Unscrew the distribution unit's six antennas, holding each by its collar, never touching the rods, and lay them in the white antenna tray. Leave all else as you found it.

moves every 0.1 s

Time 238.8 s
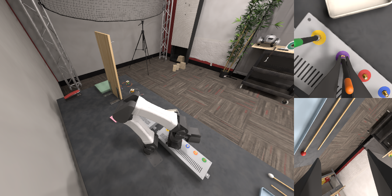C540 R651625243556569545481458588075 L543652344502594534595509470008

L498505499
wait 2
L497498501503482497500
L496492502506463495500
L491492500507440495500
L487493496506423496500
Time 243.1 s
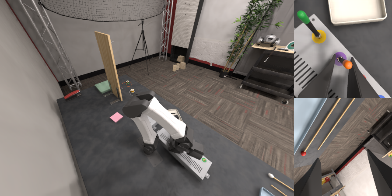C540 R651625243556569545481458588075 L545651345506583556598506481024

L499499503504507501500
hold
hold
L497500503502500501476
hold
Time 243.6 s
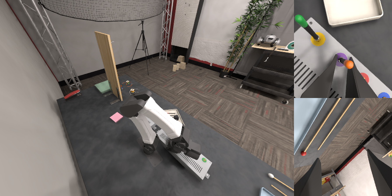C540 R651625243556569545481458588075 L545651345510582557596507473009

hold
hold
L499499502502498499500
L494497501501481497500
L489495499501461495500
L484493497503440496500
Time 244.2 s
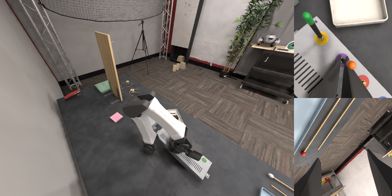C540 R651625243556569545481458588075 L545650345503580559599507486008

L480490495505425497500
L476485491506417499500
L475480489506416501500
L480480489504426501500
L486481490503441502500
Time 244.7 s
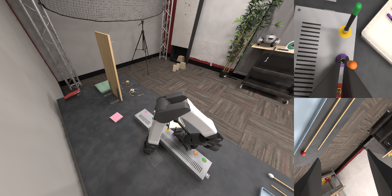C540 R651625243556569545481458588075 L545647344460580545576501566008

L490487494501463503500
L495494496500481503500
L497498497499493503500
hold
hold
L499497498494499494500
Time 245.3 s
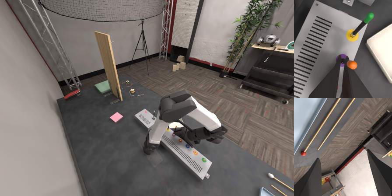C540 R651625243556569545481458588075 L543645344450578536560501580008

L498496498487500487500
L505498500479497476500
L514502506472493465500
L524508516470486458500
L533515526471480454500
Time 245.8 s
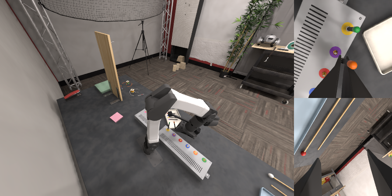C540 R651625243556569545481458588075 L544644346473595513550502587008

L540520534474477455500
L545522539478476456500
L550523542482475456500
L553524544485474456500
L550526543489476459500
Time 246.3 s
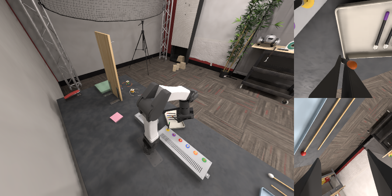C540 R651625243556569545481458588075 L555650362520598492517505598008

L544528540492480464500
L532529529495485473500
L520527519497491482500
L511522508498495490500
L504518500498498496500
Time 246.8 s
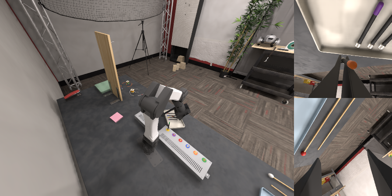C540 R651625243556569545481458588075 L562659371543590493503507600008

L502512497498499499500
hold
hold
hold
L502515500500499500500
L504523502502499501500
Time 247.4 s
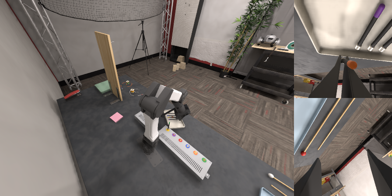C540 R651625243556569545481458588075 L562660371544589493503506600008

L503526501
L501525499500499502500
L500519499
L499513499500499501510
L498510499500499501509
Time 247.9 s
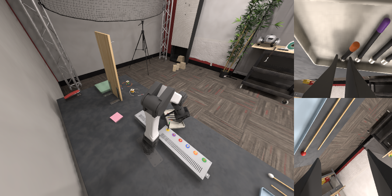C540 R651625243556569545481458588075 L563665371544590493503506600018

hold
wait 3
L501493501501499501500
L501480502
L493470493499505505500
L482461483498513511510
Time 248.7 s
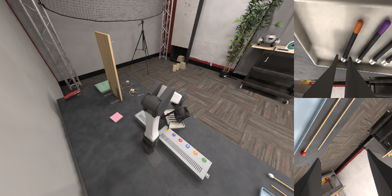C540 R651625243556569545481458588075 L562665371542590492503507600017

L469455476501529519500
L457456468505544527500
L449465463508553534500
L445473462512557536500
L448479465516558534500
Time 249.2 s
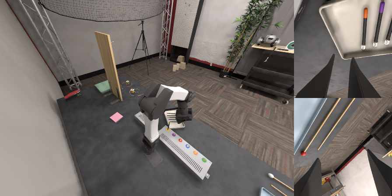C540 R651625243556569545481458588075 L554653361516598485541507591027

L452480472521558530500
L454481476522560527500
L454482479523562525500
L460484487525564521500
L468487495525565516500
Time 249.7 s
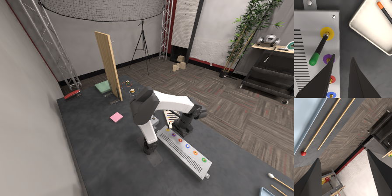C540 R651625243556569545481458588075 L543647349488599509589507545027

L476495502523560510500
L483502507520551506500
L488509513515537503500
L492514516510524502500
L496517515504513502500
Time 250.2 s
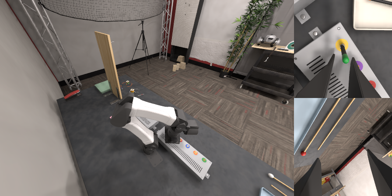C540 R651625243556569545481458588075 L535649349495594533599508492027

L499518512500506502500
L500516508498503501500
L500512504498502501500
hold
hold
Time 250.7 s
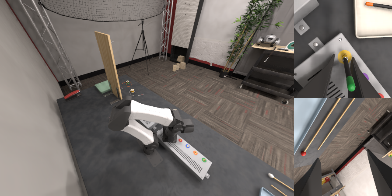C540 R651625243556569545481458588075 L534653352494594533599510489027

hold
hold
L499506499498500501473
hold
hold
hold
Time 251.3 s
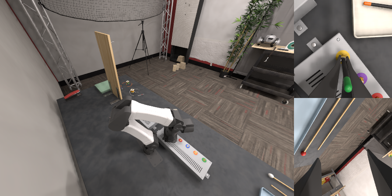C540 R651625243556569545481458588075 L534653352494594533599510488008

L498504499499497500500
L499497501503482497500
L499490502507463495500
L495490499508441495500
L491493494508424496500
L490493492509416497500
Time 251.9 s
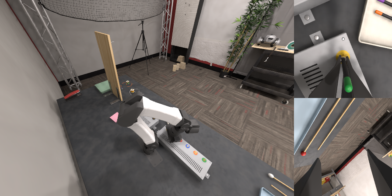C540 R651625243556569545481458588075 L535651352484593533597509522008

L490494489508414499500
L491494487507413500500
L491494485507414502500
L493494484507414502500
L496494483506414503500
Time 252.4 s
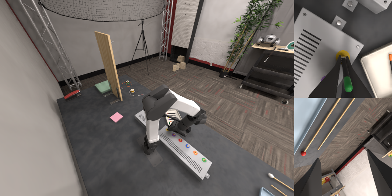C540 R651625243556569545481458588075 L534650351461591513539503592008

L499495483506415504500
L502496483505414504500
L504497483505414504500
L506498483505414503500
L509499486505414502500
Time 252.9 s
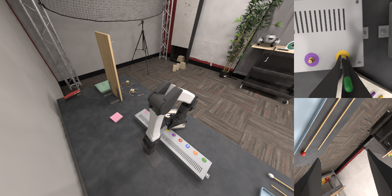C540 R651625243556569545481458588075 L534650350465592482447496585008

L512501489505414502500
L514502491504413502500
L515502493504415501500
L514503494504426501500
L511502496503441500500
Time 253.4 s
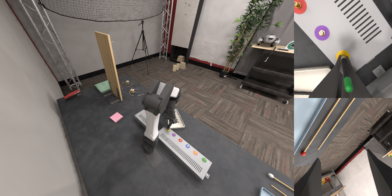C540 R651625243556569545481458588075 L535652348486593466402491516008

L507501496501462500500
L504499496500480499516
L503499496499491498500
hold
L502499497
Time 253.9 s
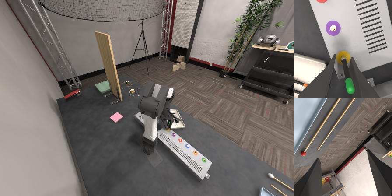C540 R651625243556569545481458588075 L535652348497593465403489479024

L501498497499501499500
L495495498498517500500
L490492499495537501500
L487490502493558501500
L487490508493574500500
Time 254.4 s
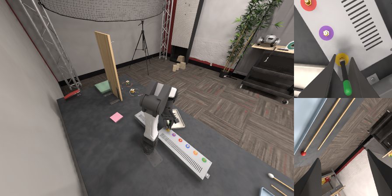C540 R651625243556569545481458588075 L535651347488592463401489506024

L488491511492581499500
L488492513492584499500
L489494514493585499500
L492496515494585499500
L497498517495586499500
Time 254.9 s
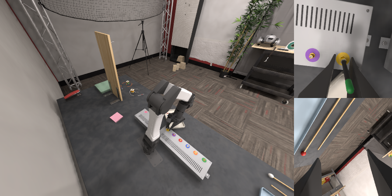C540 R651625243556569545481458588075 L534650349463591482446495584024

L501499518495586499500
L504501518495586500500
L505501517495586500500
L507501516496586501500
L509502515496586501500
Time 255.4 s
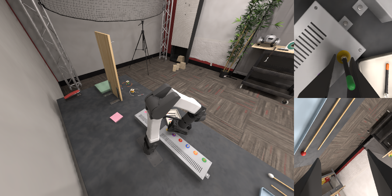C540 R651625243556569545481458588075 L534650351462591514538502593024

L510502513496586503500
L511503511495586504500
L511505508494588506500
L511507504493586506500
L508508501492575505500
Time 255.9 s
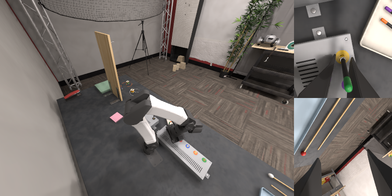C540 R651625243556569545481458588075 L534652352481593532594508533024

L505508498493558503500
L501506499495537502500
L498505499497518502500
L496505499498507502500
hold
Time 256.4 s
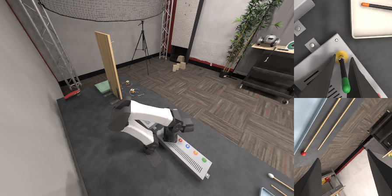C540 R651625243556569545481458588075 L535653352496594533599508488024

hold
L496505498498500502476
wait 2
L499505498
L499503498499497500500
L499497500503482498500
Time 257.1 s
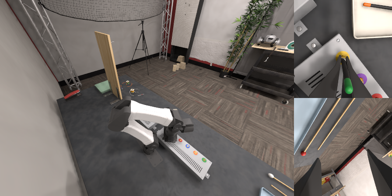C540 R651625243556569545481458588075 L534653353495594533599509489008

L499490501507463496500
L495490497508442495500
L491492493507425497500
L490493490508417497500
L490494488507415498500
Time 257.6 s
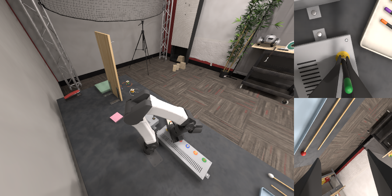C540 R651625243556569545481458588075 L534651352478592532591508541008

L491494485507415499500
L492494483506415501500
L494494482506414502500
L497495481506414502500
L501496482506414503500
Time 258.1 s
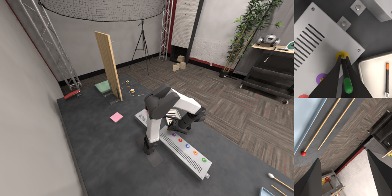C540 R651625243556569545481458588075 L534650351460591511531502595008

L504497482505414503500
L505497482505413503500
L507498483505413502500
L510500485505413502500
L513502488505414501500
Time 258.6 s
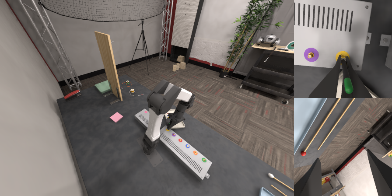C540 R651625243556569545481458588075 L534650349466592480440495580008

L515503490505413502500
L515503492505415501500
L514503494504425501500
L511503496503441500500
L507501496501462500500
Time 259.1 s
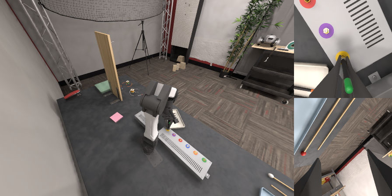C540 R651625243556569545481458588075 L535652347493593465401490493008

L504499496500481499516
L503499496
L503498496499497498500
hold
hold
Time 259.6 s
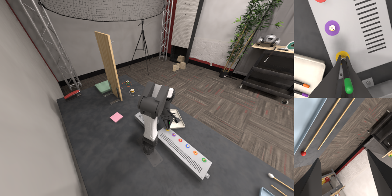C540 R651625243556569545481458588075 L535652347497594465403489479008

hold
hold
L502499496
L501498496499501499500
L496495497497517500500
L490492499495536501500
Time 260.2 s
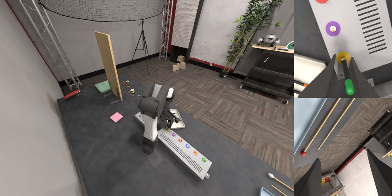C540 R651625243556569545481458588075 L536652347497593465403489479024

L487490502493558501500
L487491507493573500500
L488492511492581499500
L488492512492584499500
L489493514492585500500
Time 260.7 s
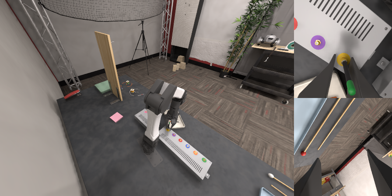C540 R651625243556569545481458588075 L534650348474592470414492550024

L492495516494585499500
L496497518495585499500
L501499519495585499500
L503500519495586500500
L504500517495586500500
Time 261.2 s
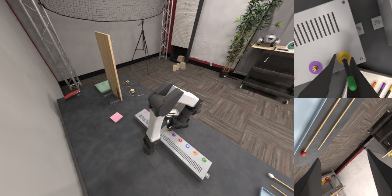C540 R651625243556569545481458588075 L534650350458591498491498600024

L506501516495586501500
L509501515495586502500
L510502513495586503500
L512503511495587504500
L511505508494588505500
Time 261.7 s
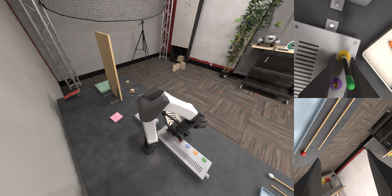C540 R651625243556569545481458588075 L534651352471592526576506565024

L511507504493587506500
L508509501492575505500
L505510498493559503500
L501508499495537503500
L498506499497518502476
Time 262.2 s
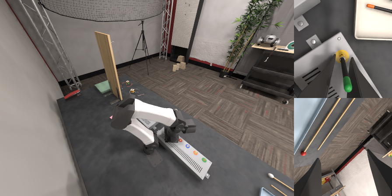C540 R651625243556569545481458588075 L535653352494594533599508494024

L497505499498507502500
hold
hold
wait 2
L498498501503482498500
L497492502507463495500
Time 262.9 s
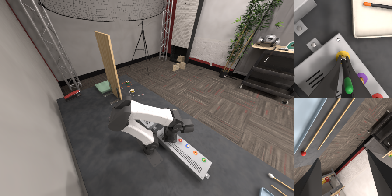C540 R651625243556569545481458588075 L534653352495594534599509489008

L494493498508441496500
L491493494508424497500
L489494491508416498500
L489494488507414499500
L489495486507414500500
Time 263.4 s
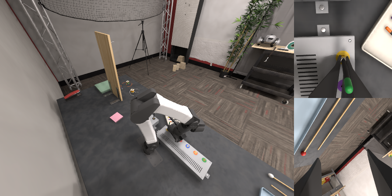C540 R651625243556569545481458588075 L535651352476592531587507549008

L491495484507414501500
L493495483506414503500
L496496482506414503500
L500497482506414504500
L504497482505414504500
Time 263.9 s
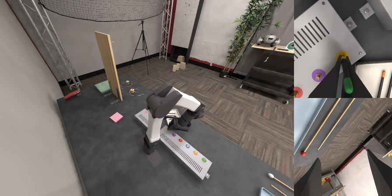C540 R651625243556569545481458588075 L534650351459591504512500599008

L505498482505414504500
L506499483505413503500
L509501485505413502500
L512502488505413501500
L514503490505413502500
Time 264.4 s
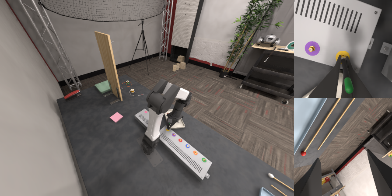C540 R651625243556569545481458588075 L534651349469592475426494567008

L515503492505415502500
L513504494504426501500
L511504495503440500500
L507502495501462500500
L504500495500480499516
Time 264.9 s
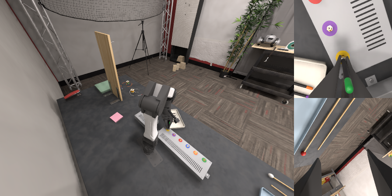C540 R651625243556569545481458588075 L535652348496594465402489484008

L504500495499492499500
hold
hold
L501499497499501499500
L496496498497517500500
L491492500495537501500
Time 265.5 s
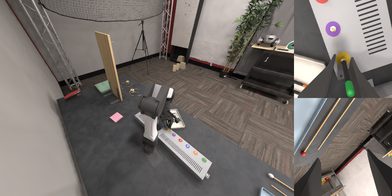C540 R651625243556569545481458588075 L535652347497593464403489479024

L488490502493559500500
L487490507492574499500
L488491510492581499500
L488492512491584500500
L490493514493585500500
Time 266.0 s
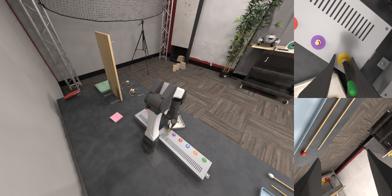C540 R651625243556569545481458588075 L534650348473591469414491550024

L492495516494585499500
L496496518495585498500
L500497519495586499500
L502498518495586499500
L504499517495586500500
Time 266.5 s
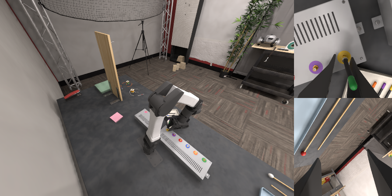C540 R651625243556569545481458588075 L534650350459591498491498600024

L506501516495586501500
L508502516495586502500
L510503514495586503500
L510504512495587504500
L511505509494588505500
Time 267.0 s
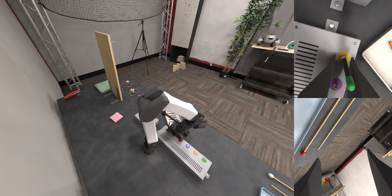C540 R651625243556569545481458588075 L534651352471592526576505565024

L509507505493587506500
L507509501492575505500
L504509498493559504500
L501507497495537503500
L498506498497518503476
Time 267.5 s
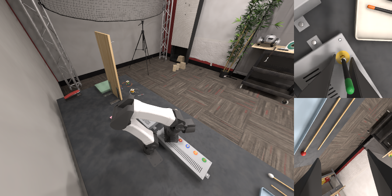C540 R651625243556569545481458588075 L534653352494594534599508494024

L497505498498507502500
hold
hold
hold
hold
L498498501503482498500
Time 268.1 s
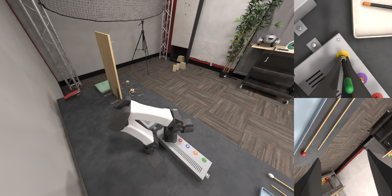C540 R651625243556569545481458588075 L534653352495594533599509488008

L498491502507463495500
L494492498508441496500
L490493494507423497500
L489493491508416498500
L489494488507414499500
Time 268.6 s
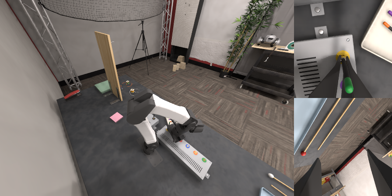C540 R651625243556569545481458588075 L535651352476592530587507548008

L490494486507413500500
L491495484507414502500
L493495483506414503500
L496496482506414503500
L499496483506414504500
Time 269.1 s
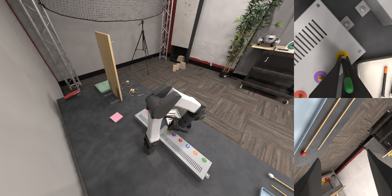C540 R651625243556569545481458588075 L534650351459591505512500599008

L502497483505414504500
L504498483505414504500
L506499483505414503500
L509501485505413502500
L512502488505413501500
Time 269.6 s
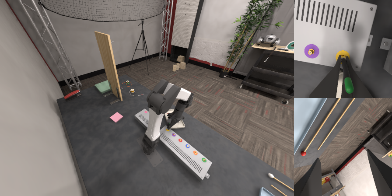C540 R651625243556569545481458588075 L534651349470592475426494567008

L514503490505412502500
L515503493505414502500
L513503494504425501500
L511503496502441500500
L507502495501462499500
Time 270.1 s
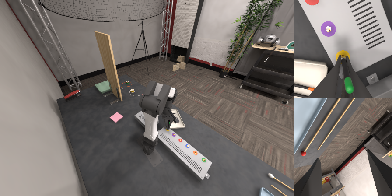C540 R651625243556569545481458588075 L535652348494593465401489488008

L504500495500481499516
L503499495
hold
hold
L501499497499502499500
L496496497497518500500
